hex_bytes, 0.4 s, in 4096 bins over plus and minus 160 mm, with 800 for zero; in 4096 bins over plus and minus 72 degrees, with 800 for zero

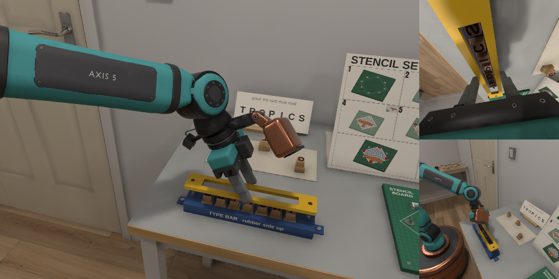R 88 465 533, 45 88 -13, 27 0 96, 47. Camera 542, 1 54 84, 100 -2 0

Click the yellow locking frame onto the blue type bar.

81880283B800800800AA7
